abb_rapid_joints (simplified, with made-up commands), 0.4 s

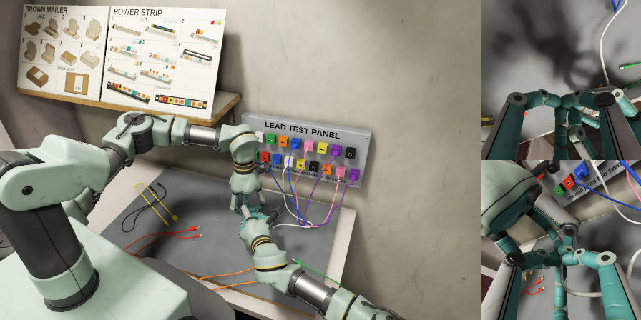R joints 59 31 -87 118 0 -47 -112, 529 67 119, 67 72 -20, 13 -37 -92, 5, tips 0 -10 133, 9 5 133, -9 5 133. L joints 99 20 -105 82 -103 93 -43, 542 80 112, -6 -6 -100, 28 -96 4, 0, tips 0 8 132, 7 -4 132, -7 -5 132. Torso joints 325. Base. Camera -53 -350 799, 66 50 -56, 57 -82 -6
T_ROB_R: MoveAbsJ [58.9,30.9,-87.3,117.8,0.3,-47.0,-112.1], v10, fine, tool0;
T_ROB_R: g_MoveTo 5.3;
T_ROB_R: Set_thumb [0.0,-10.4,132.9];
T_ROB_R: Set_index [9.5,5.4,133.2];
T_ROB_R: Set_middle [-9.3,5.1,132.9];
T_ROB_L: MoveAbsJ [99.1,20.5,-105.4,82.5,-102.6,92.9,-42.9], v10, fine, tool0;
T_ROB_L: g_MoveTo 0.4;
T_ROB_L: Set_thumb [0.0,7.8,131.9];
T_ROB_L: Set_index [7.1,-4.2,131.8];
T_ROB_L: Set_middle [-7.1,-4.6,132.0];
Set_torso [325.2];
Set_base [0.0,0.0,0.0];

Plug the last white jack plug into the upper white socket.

T_ROB_R: MoveAbsJ [58.9,30.9,-87.4,117.8,0.3,-47.0,-112.1], v10, fine, tool0;
T_ROB_R: g_MoveTo 0.0;
T_ROB_R: Set_thumb [0.0,2.9,122.2];
T_ROB_R: Set_index [-8.6,-4.8,116.4];
T_ROB_R: Set_middle [8.1,-4.9,116.5];
T_ROB_L: MoveAbsJ [99.0,20.5,-105.4,82.5,-102.6,92.9,-42.9], v10, fine, tool0;
T_ROB_L: g_MoveTo 0.0;
T_ROB_L: Set_thumb [0.0,5.1,130.2];
T_ROB_L: Set_index [3.3,-2.2,129.3];
T_ROB_L: Set_middle [-3.6,-2.4,129.4];
Set_base [0.2,0.1,0.0];
